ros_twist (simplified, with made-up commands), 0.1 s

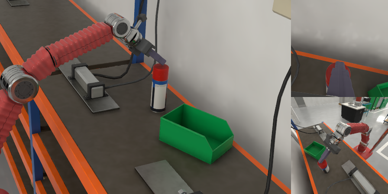R 793 67 220, 76 6 -65, 9 -100 1, 0. Camera -71 -1442 964, 41 78 -46, 90 -44 6

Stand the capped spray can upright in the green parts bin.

twist: {linear: {x: 0.007, y: -0.003, z: 0.005}, angular: {x: 0.00, y: 0.00, z: 0.00}}
gripper: {position: 0.040}
